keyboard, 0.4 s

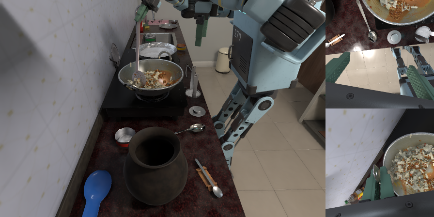R -111 184 870, -53 76 -36, 46 62 63, 5. L 143 211 692, 0 100 -1, 33 1 94, 108. Base. Camera 1453, -1 62 78, 100 1 0

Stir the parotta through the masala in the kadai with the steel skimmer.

R> d7 f30 w4 i1 q1 j2 x5
